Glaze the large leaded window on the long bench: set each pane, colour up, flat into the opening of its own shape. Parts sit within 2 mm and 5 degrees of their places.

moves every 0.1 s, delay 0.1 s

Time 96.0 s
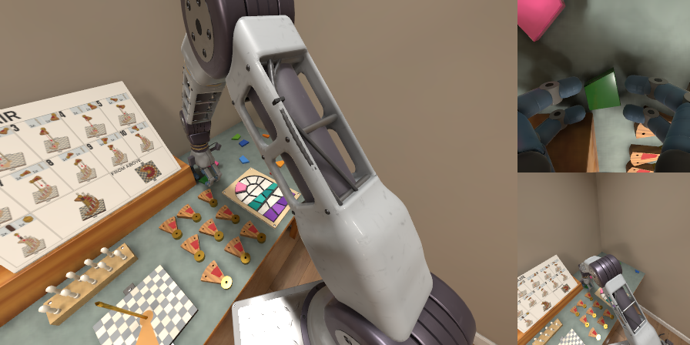C543 R449628375494600493580500440041t518472631i518528631m482528631r482472631e496504323 E488544

R500501500t500503500i500497500m500497500r500503500
Rt500501501i500499500m500499500r500501500
Rt500494503i500497499m500497499r500503499
hold
Rt500500498i500493499m500492499r500507499
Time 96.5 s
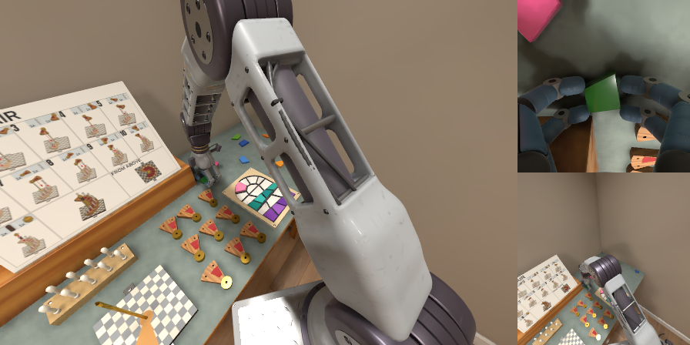C543 R449629375494600493580500440035t518473632i518524630m482526631r482475631e496505323 E488544

R501500501r500507499
R506500504
R510501506t500501499m500493498
hold
hold
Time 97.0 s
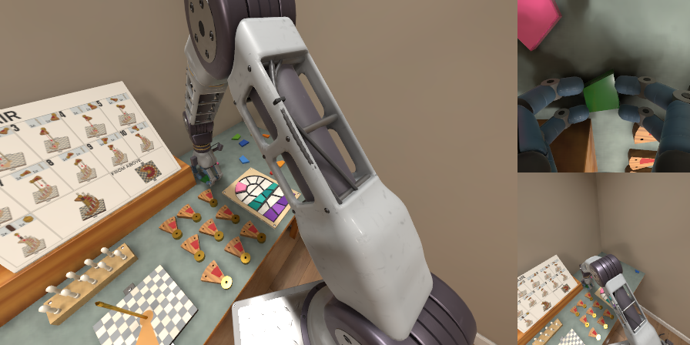C543 R451629376494600493580500440031t518472630i518519630m482524631r482475632e497504324 E488544

hold
R500500500
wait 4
R505500503
R511500506
R517500509
R519500511r500508497
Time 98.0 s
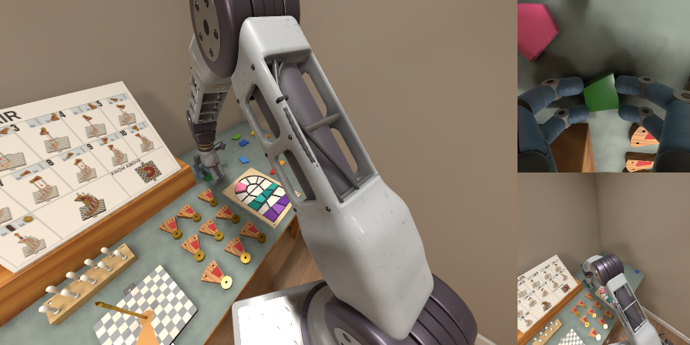C543 R454629378494600493580500440031t518472630i518519630m482524631r482475632e499504325 E488544

R518500510
R514500508
R507500504
hold
hold
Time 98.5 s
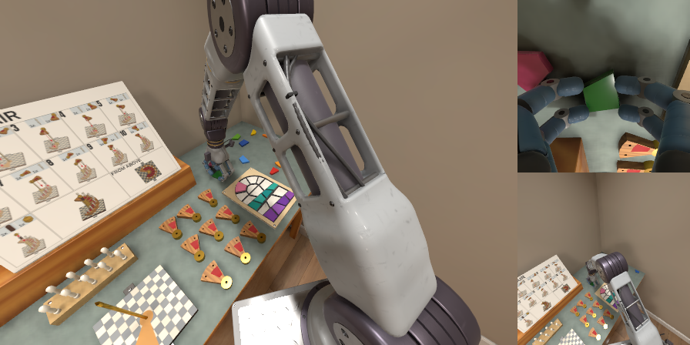C543 R461629382494600493580500440031t518472630i518519630m482524631r482475632e502504327 E488544

R500500500i500499499m500495498r500506498
R500499500i500499500m500498500r500502500
R500498500t500499500i500501500m500501500r500499500
R500496500
R500491500t500498500i500502500m500502500r500498500
R500487500t500497500i500506500m500504499r500497499
R498485498498496502500t500495501i500511500m500507499r500494499
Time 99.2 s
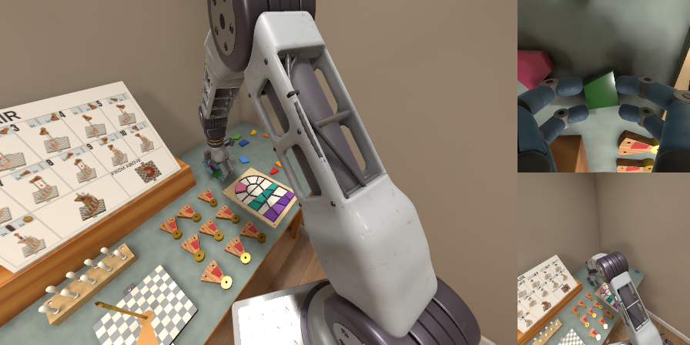C543 R461627382494600493580500440033t518471630i518520630m482525632r482474632e503503326 E488544

R496486496496492503500t500493506i500513504m500509503r500492503
R495495495495491503500t500494507i500513507m500509506r500491506
R495505495495493503500t500497505
R497508498497496502500
hold
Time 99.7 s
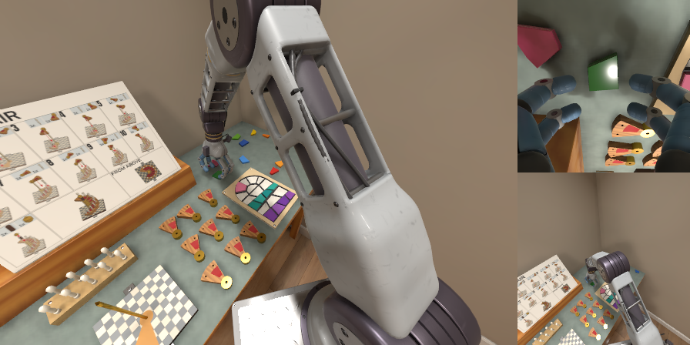C543 R459623380491599486586500449057t518463637i518536636m482536636r482464636e504502326 E488544

R500500500
hold
R500501500t500501498i500498498m500498498r500502498
R500505500t500506494i500494494m500495494r500506494
R500509499500499499500t500510494i500491494m500491494r500509494
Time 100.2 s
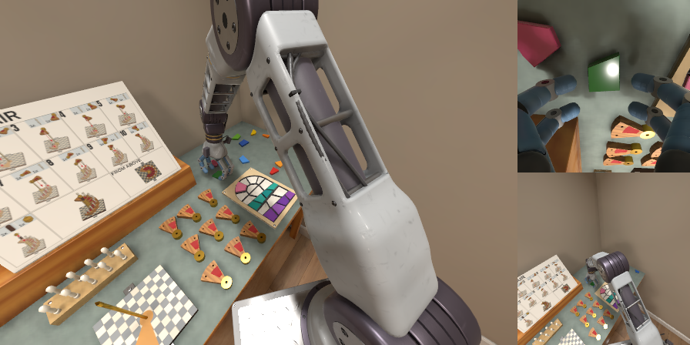C543 R459624380491598485587501450057t518464637i518537637m482536637r482463637e503503326 E488544

R500510499t500510496i500490496m500490496r500510496
R500509500i500489498m500489498r500510498
Ri500490499m500490499r500510499
Rt500502500i500489500m500489500r500510500
Rt500503500i500501500m500489500r500511500
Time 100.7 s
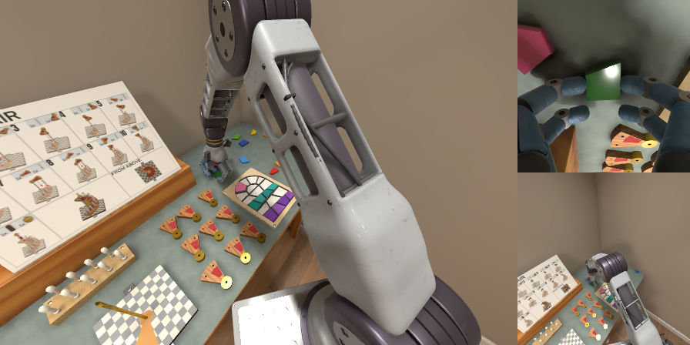C543 R459628379492598485587500451032t518475631i518523631m482521630r482478631e502505328 E488544

Rt500503499i500499499m500500499r500500499
Rt500505498i500496497m500500498r500501498
Ri500493497m500501498r500500498
Rt500504498i500492497r500502498
Rt500506498i500489496m500496499r500505498
Rt500507498m500496499
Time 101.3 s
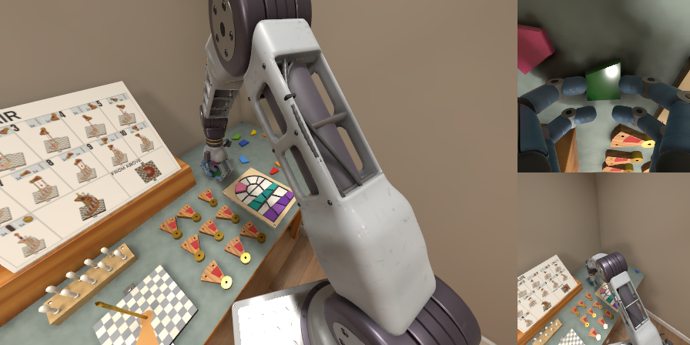C543 R459628379492599485587500451031t518476631i518523631m482516629r482484629e502505328 E488544

hold
R500498500
R500494500
R500488500
R500485500
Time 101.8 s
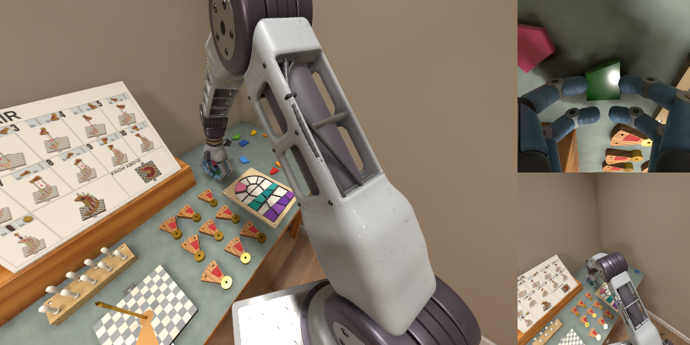C543 R459627379492599485587500451031t518476632i518523631m482513628r482488628e502505327 E488544

R500489500
hold
hold
hold
R508497497500491500500
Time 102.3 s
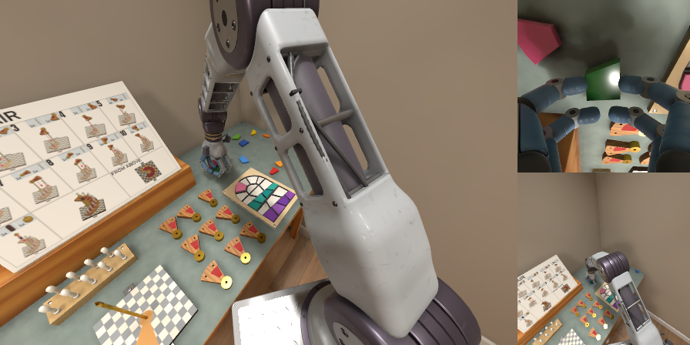C543 R459622379492599485587500451031t518476632i518523631m482513628r482488628e503503326 E488544

R517494493500480500500
R528494489500468500500
R535496487500459500500
R539496486500455500500
R539497487501454500500
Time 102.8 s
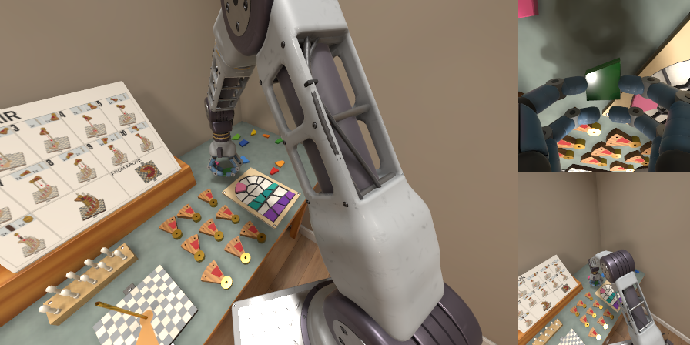C543 R472620375500599483600500500031t518476632i518523631m482513628r482488628e507498323 E488544

R539498488501454500500
R538499489500454500500
R538499490500454500500
R537500491501454501500
R536500491501454501500
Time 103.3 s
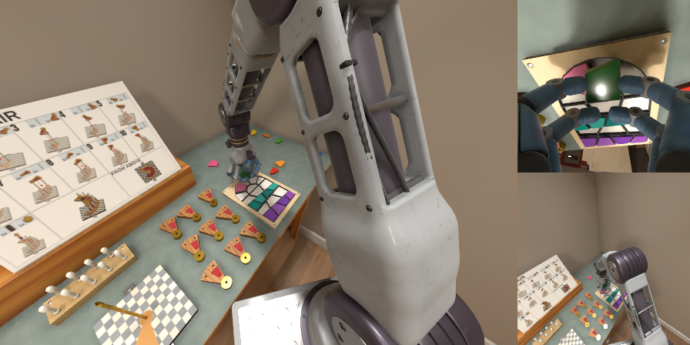C543 R493619369512599490566500575031t518476632i518523631m482513628r482488628e515490318 E488544

R536500492500454500500
R534500492500454500500
R533501493500454500500
R532501493500454500500
R531502493500455501500
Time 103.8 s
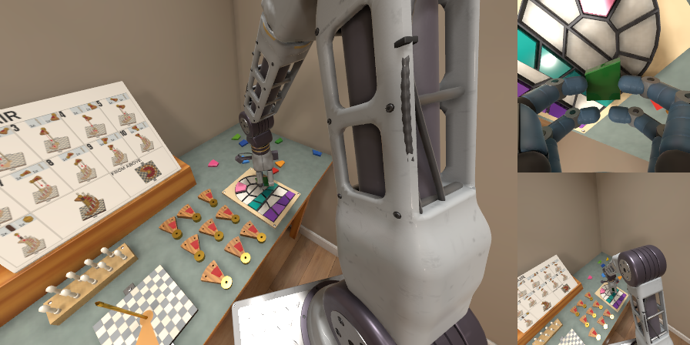C543 R512620365514599502487500599031t518476632i518523631m482513628r482488628e523484311 E488544

R529503492500457501500
R525504493500461500500
R519505494500469500500
R513505496500478500500
R507503498500488500500
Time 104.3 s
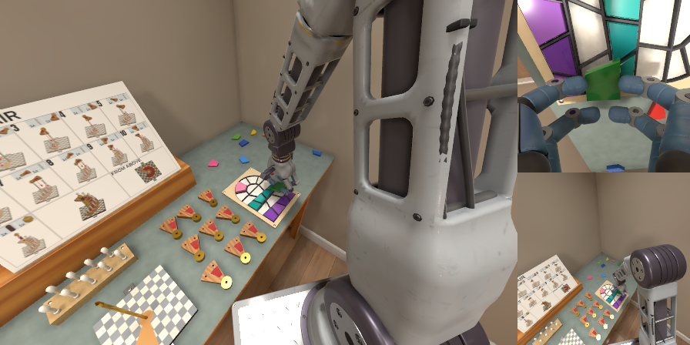C543 R524622362509599510427500568031t518476632i518523631m482513628r482488628e532480307 E488544

hold
hold
R500500500
hold
R500502500
R500504500
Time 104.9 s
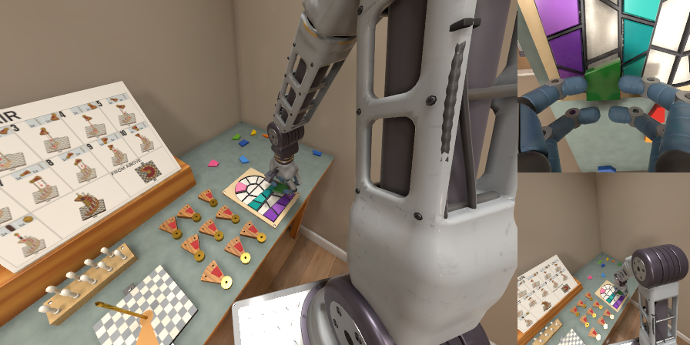C543 R526623361508599511423500563031t518476632i518523631m482513628r482488628e533480307 E488544

R500505501
R500506501
R500506500
R500505499
R500503500
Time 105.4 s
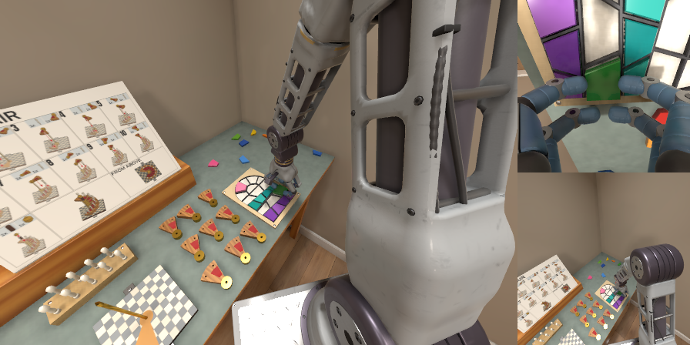C543 R526625361508599511423500563031t518476632i518523631m482513628r482488628e532481310 E488544

R500502500
hold
hold
R500500500t500505497i500492497
R500499500t500502499i500497499
R500498500t500499500i500501500
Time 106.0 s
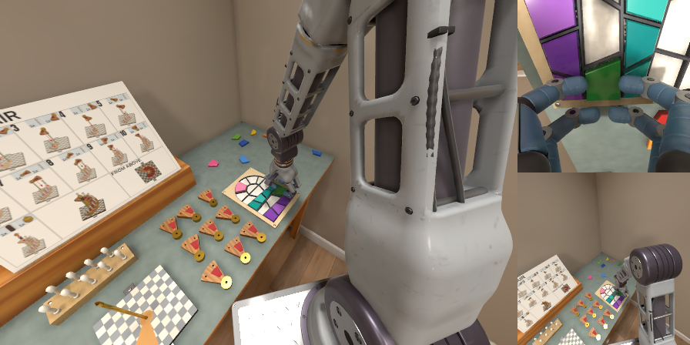C543 R526626362508599510423500563031t518476632i518523631m482513628r482488628e532482310 E488544

R500496500m500501500r500499500
R500492500t500498500i500502500m500502500r500498500
R500487502t500498500i500503500m500507501r500493501
R501482513t500495500i500506500m500512502r500488502
R502480526t500494499i500508500m500515502r500485502
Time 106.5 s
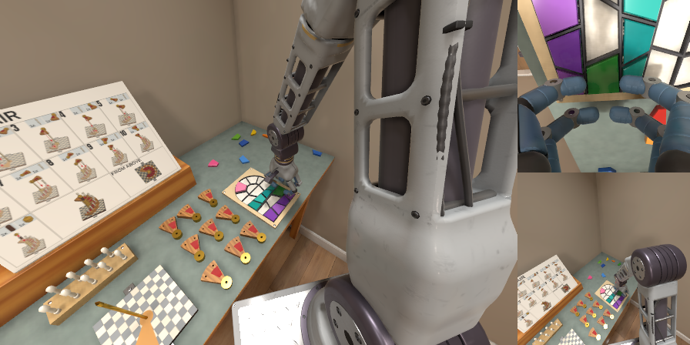C543 R526623362508599511423500563034t518474632i518525631m482515628r482486628e533480308 E488544

R503483542r500488502
R504488554501501499500t500498499i500503499m500507501
R504493560501502499500i500500499r500496501
R504496561t500501500
R505499560501501499500i500499500m500501500
